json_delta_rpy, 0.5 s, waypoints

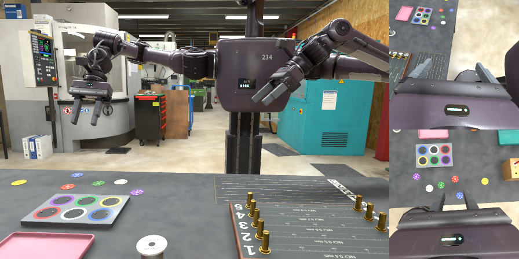R 373 -535 166, 54 -4 -84, 2 -100 6, 46. L 305 -17 228, 5 -73 -68, -100 -6 -1, 110. Camera 1062 -185 277, -98 -4 -19, -4 100 1

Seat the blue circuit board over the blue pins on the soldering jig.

{"right": {"position": {"x": 10.8, "y": -34.1, "z": -81.5}, "rotation": {"roll": 3.5, "pitch": 2.9, "yaw": -1.1}}, "left": {"position": {"x": 0.2, "y": 0.3, "z": -0.1}, "rotation": {"roll": -0.1, "pitch": 0.0, "yaw": 0.0}}}
